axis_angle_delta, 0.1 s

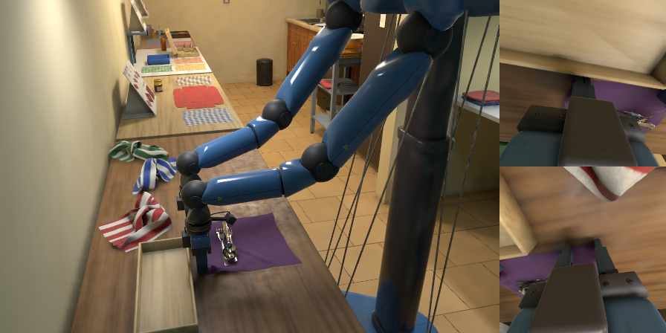R 602 -57 813, 1 0 -100, -1 -100 0, 44. L 598 137 813, 0 0 -100, -1 -100 0, 2. Base. Camera 647 1065 1540, -18 -89 -42, -98 21 -2

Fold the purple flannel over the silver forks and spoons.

right position: 0.0 -0.1 -0.2; rotation: -0.96 0.04 -0.28 0.1; gripper: 4.0
left position: 0.0 0.0 0.0; gripper: 0.3
base: 0.0 0.0 0.0
